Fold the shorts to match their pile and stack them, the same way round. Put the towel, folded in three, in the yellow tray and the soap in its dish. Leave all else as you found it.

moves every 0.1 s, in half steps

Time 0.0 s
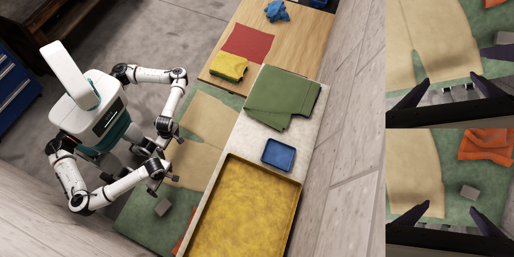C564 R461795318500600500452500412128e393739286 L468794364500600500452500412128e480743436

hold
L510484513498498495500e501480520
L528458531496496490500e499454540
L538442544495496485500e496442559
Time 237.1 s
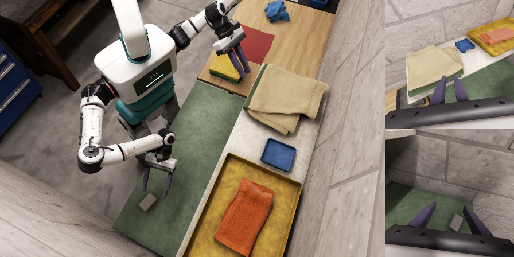C564 R454773300475562426405500532086e411701317 L553700407551571451430500428022e544681505

R469554502499526502500e532508506
R472550499498524499500
R477550499498522499500
R477548499499518502500
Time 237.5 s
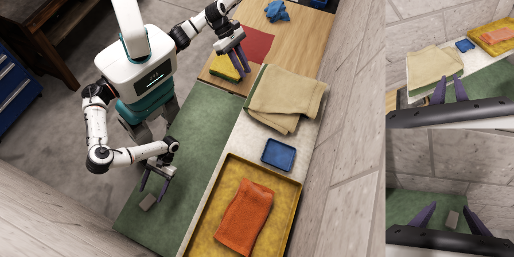C564 R447785300461561431413500549086e416705318 L553700407551571451430500428022e544681505

R479546498499516502500
R484544498500514500500
R484544498500512500500
R484542498500512500500
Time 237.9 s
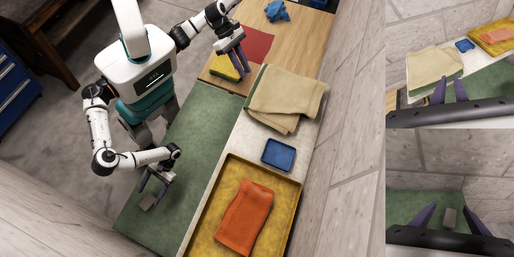C564 R443795300453560436419499559086e418712318 L553700407551571451430500428022e544681505

R486540497498510499500
R488540497498508499500
R489540495500508500500
R491536496500508500500
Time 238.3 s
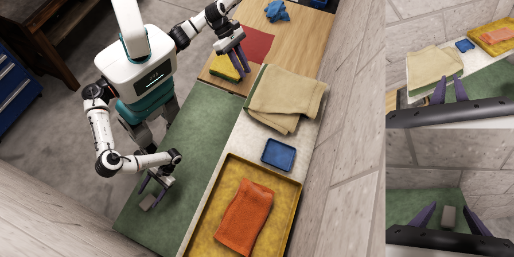C564 R440804299448560439424500565086e420719318 L553700407551571451430500428022e544681505

R494522498
hold
R500498500500500500500
hold
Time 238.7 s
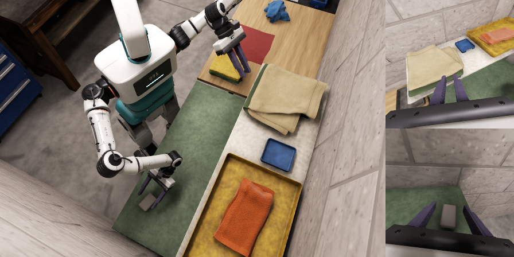C564 R439807299446559440425500567086e420720319 L553700407551571451430500428022e544681505

R500502500
R499514497
R496528494499498502500
R494536493
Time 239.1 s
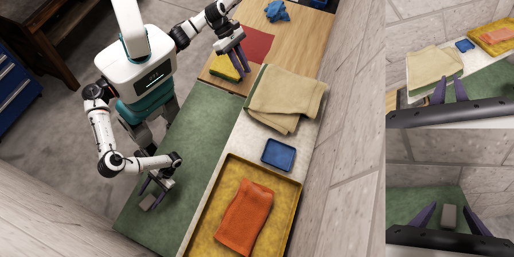C564 R439810298446559440425500566086e421722319 L553700407551571451430500428022e544681505

R494538493
R496538494
R496536494
R497530497
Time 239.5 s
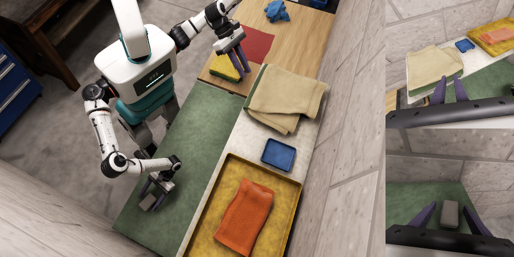C564 R438818297446559439425499566086e422728320 L553700407551571451430500428022e544681505

R499522497
R500512500
hold
hold
R500500500500500500496
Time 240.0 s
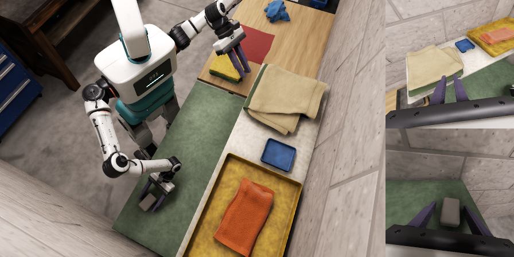C564 R438821296446559439425499566086e422730321 L553700407551571451430500428022e544681505

hold
hold
hold
R500500500500500500496
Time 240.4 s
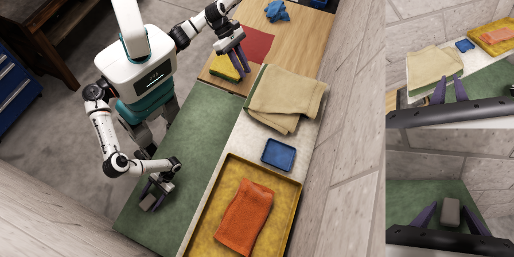C564 R438821296446559439425499566078e422730321 L553700407551571451430500428022e544681505

hold
R500500500500500500496
hold
R500500500500500500496
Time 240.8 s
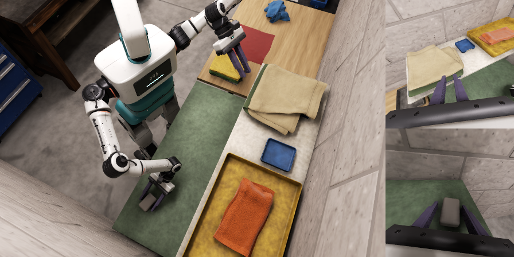C564 R438821296446559439425499566070e422730321 L553700407551571451430500428022e544681505

hold
R500500500500500500496
hold
R500500500500500500496
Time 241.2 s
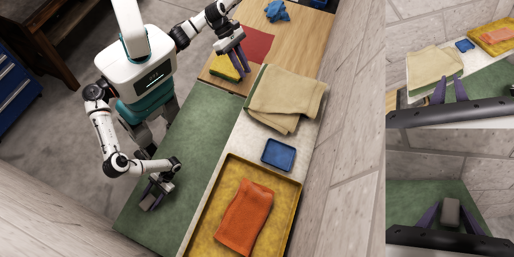C564 R438821296446559439425499566062e422730321 L553700407551571451430500428022e544681505

hold
R500500500500500500496
hold
R500500500500500500496
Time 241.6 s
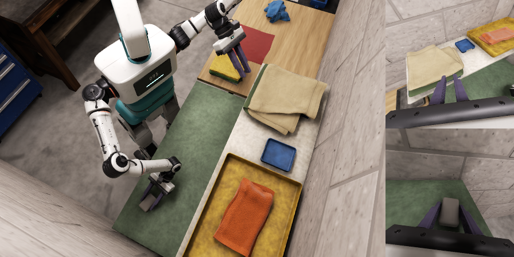C564 R438821296446559439425499566055e422730321 L553700407551571451430500428022e544681505

hold
R500500500500500500496
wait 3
R502480501
R503462503499498497500
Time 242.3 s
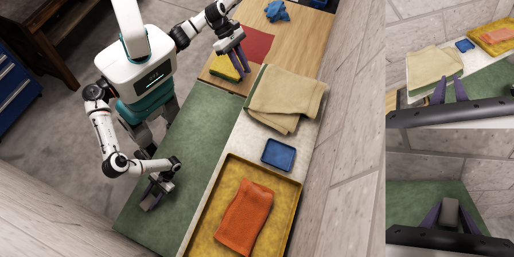C564 R438818296447559439424500566055e422729320 L553700407551571451430500428022e544681505

R507454505499496497500
R507454505499496502500
R509456506499496502500
R509456506500496500500
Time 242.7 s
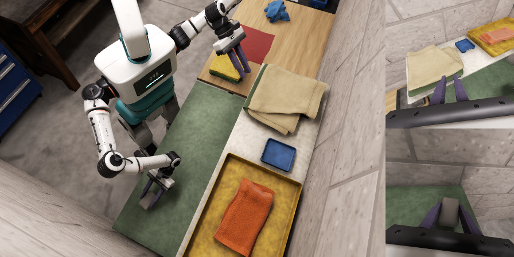C564 R440809298449559437422500563055e420722319 L553700407551571451430500428022e544681505

R510456506500494500500
R510456506499492502500
R514454508499492502500
R518454509500490500500
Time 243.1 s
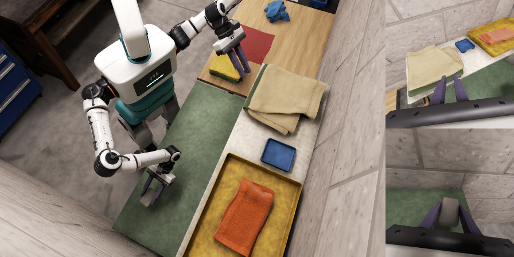C564 R443799299453559434418500558055e419716318 L553700407551571451430500428022e544681505

R520454510500486500500
R524452510500484500500
R528450511500484500500
R531450515499482502500
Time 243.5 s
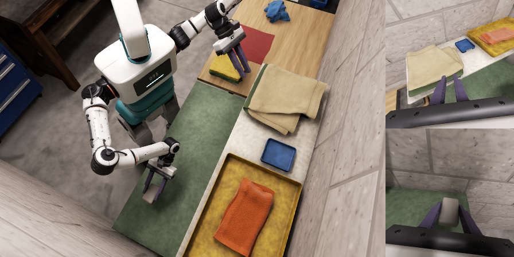C564 R448788302462559429412500547055e419709318 L553700407551571451430500428022e544681505

R533450515499478502500
R535448514500476500500
R539446516500474500500
R540446518500474500500
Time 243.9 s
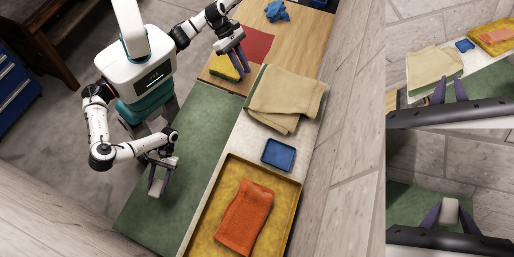C564 R456777306476559423404500529055e419701320 L553700407551571451430500428022e544681505

R542444519498474499500
R542442519498474499500
R542442519500474500500e498448514
R544440520500474500500e501434524
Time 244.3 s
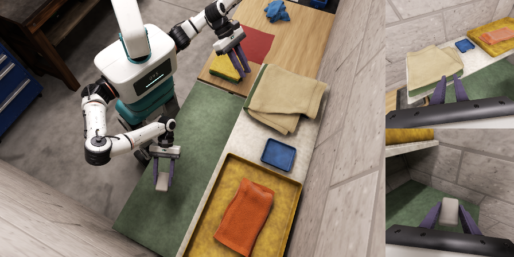C564 R465764310493559420400501510055e418692322 L553700407551571451430500428022e544681505

R543438522499472502500e497438524
R542436524499474502500
R543434526500474500500
R545434527501472498500
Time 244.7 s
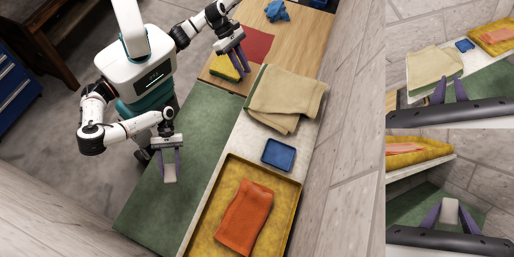C564 R475750316509559420401500489055e416680326 L553700407551571451430500428022e544681505

R545432527500472500500
R547432528500472500500
R549432528500472500500
R549434528500472500500
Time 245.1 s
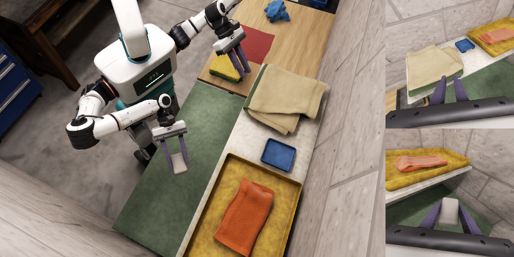C564 R486735322526559424405500467055e412674329 L553700407551571451430500428022e544681505

R551438527498472499500
R553444528498474499500
R555450529500474500500
R558454528501474498500
